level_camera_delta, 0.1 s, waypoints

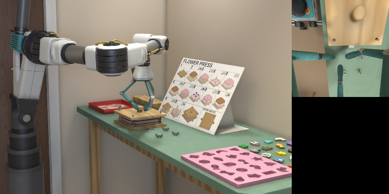R -12 446 1900, 0 100 0, 100 0 -4, 30, tips 0 -21 167, 18 11 167, -19 10 168. Base. Camera 518, 0 19 98, 100 0 0

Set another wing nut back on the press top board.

R551505426499493500499t500499500i500500500m500500500 B500500500
